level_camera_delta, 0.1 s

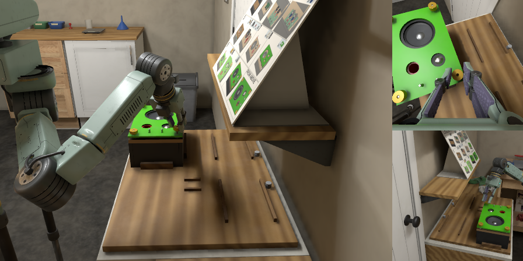R -59 420 921, 18 84 51, 95 -1 -32, 25. Base. Camera 590, 0 44 90, 100 0 0

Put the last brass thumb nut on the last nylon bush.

R500505500500500500476 B500500500
